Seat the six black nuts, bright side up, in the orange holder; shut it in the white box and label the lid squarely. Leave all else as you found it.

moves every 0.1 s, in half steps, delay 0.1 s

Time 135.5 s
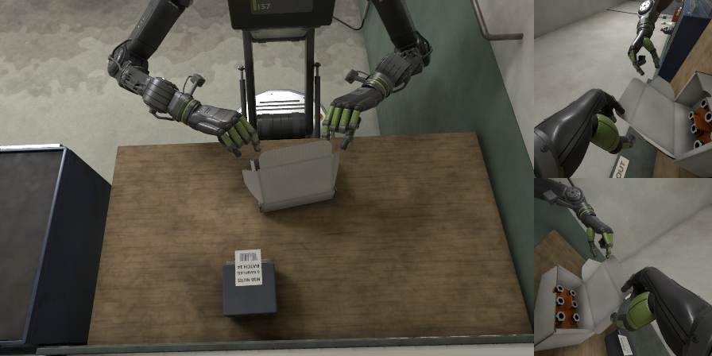C567 R482682347553567447576435494029t515516625i515577626m506544574r490541566l478540559e395700422 L533684349473550418573566515028t515483624i515423625m506456574r490460566l479461559e600718441

R502498500454476505500
R502498494460480505500
R506498482474486504500
R506498472486492502500
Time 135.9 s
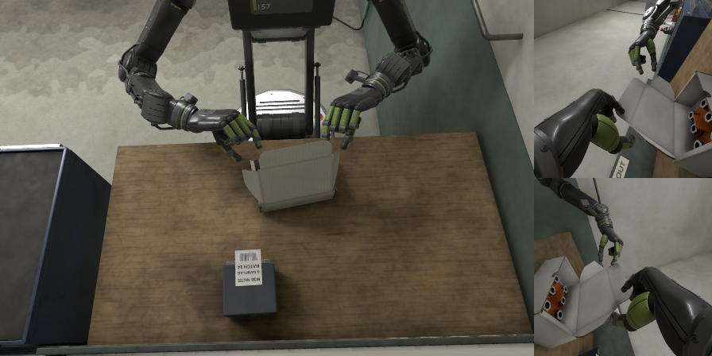C567 R482681345559550437577441525029t515516625i515577626m506544574r490541566l478540559e400706422 L533684349473550418573566515028t515483624i515423625m506456574r490460566l479461559e600718440

R506498472
R504500480
R502498490
hold
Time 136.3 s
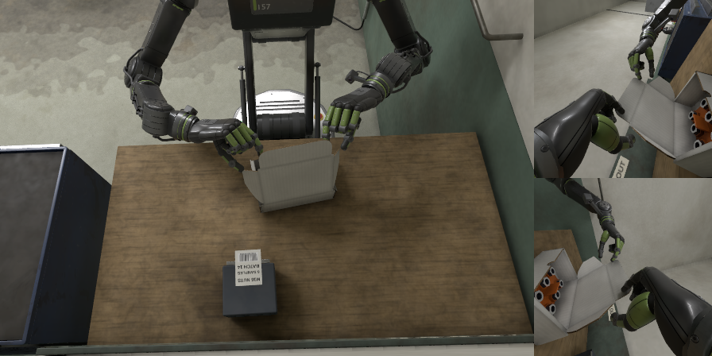C567 R483681339561548437576442529029t515516625i515577626m506544574r490541566l478540559e405706418 L533684349473550418573566515028t515483624i515423625m506456574r490460566l479461559e600718440

hold
R502504500 L500506500t500499500i500501500
R502512496 L502514496502498500500t500500501
R502522492502502500500 L504522492t500500501
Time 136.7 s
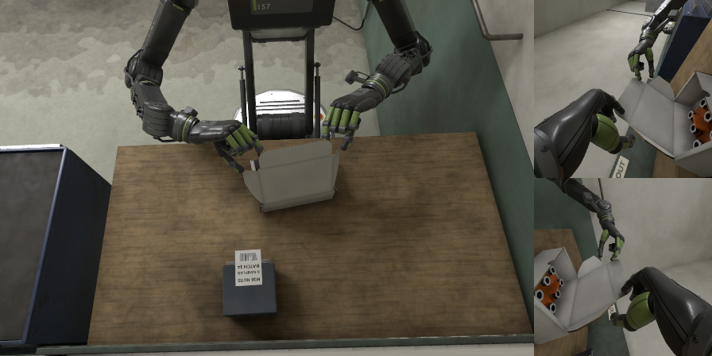C567 R483682339560548436576442529029t515516625i515577626m506544574r490541566l478540559e405706418 L533685349473550418573566516027t515483624i515424625m506456574r490460566l479461559e600718441

R504528490 L504528490502498502500t501500500
R504530490504502498500 L502532490502498502500t500500499
R504528490504504496500 L502530490502498504500
R504524492506508494500 L502526492504494508500
